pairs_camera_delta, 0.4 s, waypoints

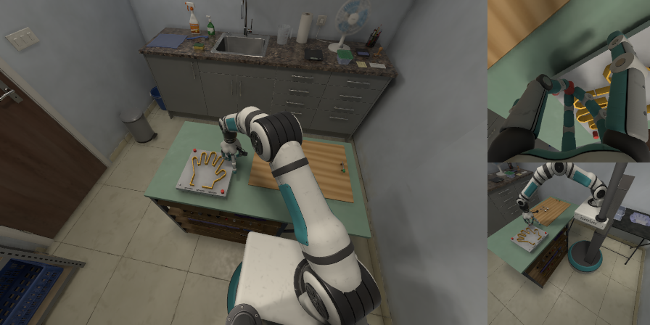R -65 -26 986, 0 58 82, -99 -9 7, 11, tips 0 -13 145, 89 -29 145, 8 12 146, -8 11 146, -91 -30 144. Base. Head 12 54. Camera 1699, 0 -58 -81

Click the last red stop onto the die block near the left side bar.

position x=-108 y=+46 z=-34 rotation rx=+0.0 ry=-3.8 rz=-4.7 grip=-11 thumb thumb_x=+0 thumb_y=+22 thumb_z=-15 index index_x=+0 index_y=+0 index_z=+0 middle middle_x=-12 middle_y=-18 middle_z=-14 ring ring_x=+12 ring_y=-17 ring_z=-13 little little_x=+2 little_y=+1 little_z=+1 | base forward=+0 left=+0 turn_left=+0.0
